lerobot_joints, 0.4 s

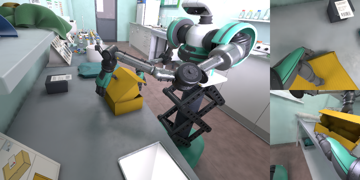R joints -5 35 -13 122 75 -58 -26, 344 -69 779, -16 48 -86, 64 72 27, 29, tips 56 104 75, 27 143 97, 5 153 102, -18 145 98, -40 123 85. L joints 72 12 -52 63 61 -88 64, 595 -3 884, -45 -49 -75, -79 -18 59, 96, tips 15 9 122, 21 -104 125, 4 -106 125, -12 -107 121, -28 -104 102. Torso joints 224. Base. Camera 689 662 1244, -31 -81 -50, -95 32 7
{"right_j1.pos": -5.5, "right_j2.pos": 35.2, "right_j3.pos": -12.9, "right_j4.pos": 122.4, "right_j5.pos": 74.7, "right_j6.pos": -57.5, "right_j7.pos": -26.0, "right_grip.pos": 31, "right_thumb_x.pos": 55.7, "right_thumb_y.pos": 103.8, "right_thumb_z.pos": 74.6, "right_index_x.pos": 26.9, "right_index_y.pos": 143.2, "right_index_z.pos": 96.9, "right_middle_x.pos": 4.7, "right_middle_y.pos": 153.1, "right_middle_z.pos": 101.5, "right_ring_x.pos": -18.0, "right_ring_y.pos": 144.8, "right_ring_z.pos": 97.6, "right_little_x.pos": -39.6, "right_little_y.pos": 122.9, "right_little_z.pos": 85.1, "left_j1.pos": 72.4, "left_j2.pos": 12.5, "left_j3.pos": -51.9, "left_j4.pos": 62.5, "left_j5.pos": 61.1, "left_j6.pos": -87.9, "left_j7.pos": 63.7, "left_grip.pos": 100, "left_thumb_x.pos": 15.5, "left_thumb_y.pos": 9.0, "left_thumb_z.pos": 122.5, "left_index_x.pos": 21.1, "left_index_y.pos": -104.3, "left_index_z.pos": 124.7, "left_middle_x.pos": 3.7, "left_middle_y.pos": -106.1, "left_middle_z.pos": 125.0, "left_ring_x.pos": -12.5, "left_ring_y.pos": -107.0, "left_ring_z.pos": 121.4, "left_little_x.pos": -28.0, "left_little_y.pos": -104.4, "left_little_z.pos": 102.2, "t1.pos": 224.3, "forward.pos": 0.0, "left.pos": 0.0, "turn_left.pos": 0.0}

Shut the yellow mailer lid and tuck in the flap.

{"right_j1.pos": -7.9, "right_j2.pos": 37.9, "right_j3.pos": -8.5, "right_j4.pos": 122.1, "right_j5.pos": 86.4, "right_j6.pos": -59.4, "right_j7.pos": -43.3, "right_grip.pos": 30, "right_thumb_x.pos": 55.9, "right_thumb_y.pos": 103.7, "right_thumb_z.pos": 75.1, "right_index_x.pos": 26.7, "right_index_y.pos": 142.8, "right_index_z.pos": 97.2, "right_middle_x.pos": 4.8, "right_middle_y.pos": 153.1, "right_middle_z.pos": 101.6, "right_ring_x.pos": -18.1, "right_ring_y.pos": 145.3, "right_ring_z.pos": 96.8, "right_little_x.pos": -39.7, "right_little_y.pos": 123.0, "right_little_z.pos": 85.0, "left_j1.pos": 72.2, "left_j2.pos": 12.7, "left_j3.pos": -51.9, "left_j4.pos": 63.1, "left_j5.pos": 60.9, "left_j6.pos": -87.8, "left_j7.pos": 63.9, "left_grip.pos": 100, "left_thumb_x.pos": 13.9, "left_thumb_y.pos": 7.2, "left_thumb_z.pos": 122.8, "left_index_x.pos": 21.3, "left_index_y.pos": -105.9, "left_index_z.pos": 124.5, "left_middle_x.pos": 3.7, "left_middle_y.pos": -106.2, "left_middle_z.pos": 125.0, "left_ring_x.pos": -12.4, "left_ring_y.pos": -107.1, "left_ring_z.pos": 121.3, "left_little_x.pos": -28.1, "left_little_y.pos": -104.4, "left_little_z.pos": 102.2, "t1.pos": 224.3, "forward.pos": 0.1, "left.pos": 0.0, "turn_left.pos": 0.0}
